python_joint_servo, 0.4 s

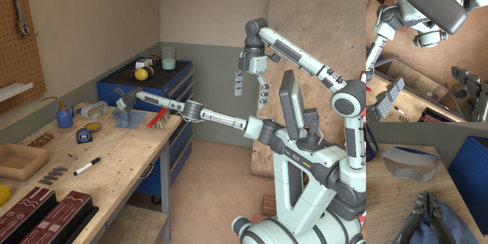R joints 105 38 104 28 60 41 4, 578 -909 175, 31 -69 -65, -91 -40 0, 2. L joints 162 1 -106 59 -20 115 -115, 326 -65 506, 0 0 -100, 0 100 0, 116. Torso joints 247. Camera 979 731 926, -40 -80 -44, -89 45 0
right.servo_j([1.839, 0.655, 1.823, 0.481, 1.050, 0.716, 0.071])
right.gripper.move(0.002)
left.servo_j([2.823, 0.019, -1.845, 1.036, -0.345, 2.010, -2.011])
left.gripper.move(0.116)
torso.move(0.247)

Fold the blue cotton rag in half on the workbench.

right.servo_j([1.903, 0.628, 1.835, 0.565, 1.056, 0.716, -0.038])
right.gripper.move(0.004)
left.servo_j([2.825, 0.021, -1.845, 1.038, -0.345, 2.010, -2.010])
